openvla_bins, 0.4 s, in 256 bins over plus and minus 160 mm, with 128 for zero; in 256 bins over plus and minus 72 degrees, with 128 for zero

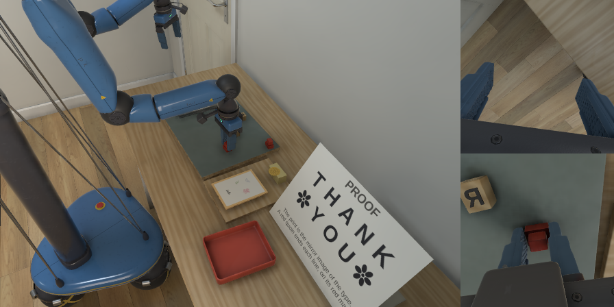R -6 -35 1144, 0 71 70, 51 60 -61, 28. L -252 -484 1436, 9 69 72, -44 67 -59, 94. Camera 817, 0 -72 -70

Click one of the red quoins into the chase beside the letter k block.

128 126 126 128 128 128 0 128 128 128 128 128 128 255
